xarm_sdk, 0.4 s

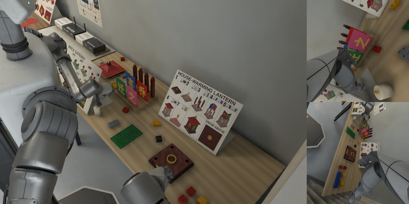R 289 -431 333, 42 -31 -85, 37 92 -15, 104, tips 9 -10 133, 25 112 135, 7 113 135, -11 113 131. L 380 345 118, -8 50 -86, -99 -15 0, 39, tips 12 -13 134, 16 -89 136, 7 -47 80, -11 -43 72. Base. Camera 61 -699 1031, 40 63 -67, 85 -53 1
right.set_servo_cartesian([289.5, -431.2, 333.0, -170.0, 29.8, 163.0])
right.set_gripper_position(850)
right.move_thumb(8.8, -10.0, 133.1)
right.move_index(24.9, 112.3, 134.9)
right.move_middle(6.5, 112.7, 135.3)
right.move_ring(-11.4, 113.1, 131.3)
left.set_servo_cartesian([380.2, 344.7, 118.3, -179.9, 30.7, -81.1])
left.set_gripper_position(316)
left.move_thumb(12.4, -12.9, 134.0)
left.move_index(16.2, -88.7, 135.7)
left.move_middle(6.6, -46.5, 80.4)
left.move_ring(-10.6, -43.4, 71.7)
base.move(0.0, 0.0, 0.0)

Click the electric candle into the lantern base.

right.set_servo_cartesian([288.6, -430.9, 333.4, -169.9, 29.9, 163.0])
right.move_thumb(8.8, -9.9, 133.1)
right.move_index(24.9, 112.2, 134.9)
left.set_servo_cartesian([331.5, 351.4, 114.1, -179.6, 31.1, -81.0])
left.set_gripper_position(317)
left.move_thumb(12.6, -13.1, 134.0)
left.move_index(16.2, -89.4, 135.6)
left.move_ring(-10.5, -44.1, 71.2)
